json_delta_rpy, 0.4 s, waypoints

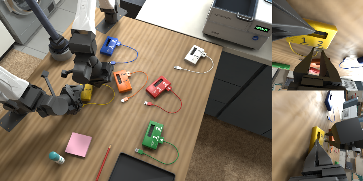R 201 -103 907, 22 83 -51, 26 46 85, 0. L 249 -47 899, 30 15 -94, -46 89 0, 25. Camera 622 -347 1680, -25 41 -88, 84 55 2

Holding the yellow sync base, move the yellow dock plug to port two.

{"right": {"rotation": {"roll": 0.0, "pitch": 0.1, "yaw": 0.0}}, "left": {"position": {"x": -3.5, "y": -3.0, "z": 1.4}, "rotation": {"roll": -1.0, "pitch": 1.1, "yaw": 0.0}, "grip": 0.27}}
